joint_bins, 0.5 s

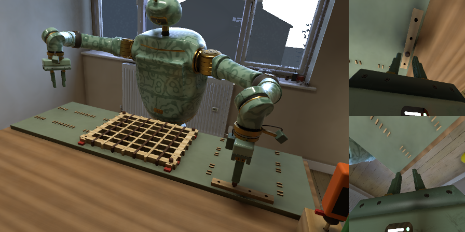R joints 116 71 -93 112 -123 116 -67, 480 -359 905, 0 0 -100, 93 -36 0, 30. L joints 93 67 -71 69 122 -116 -40, 552 539 848, -1 -1 -100, 98 17 -1, 31. Torso joints 187. Base. Camera 1103 632 1231, -80 -45 -39, -52 85 8

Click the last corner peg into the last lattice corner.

128 128 128 128 128 128 128 69 127 128 128 127 127 129 127 71 128 128 128 128
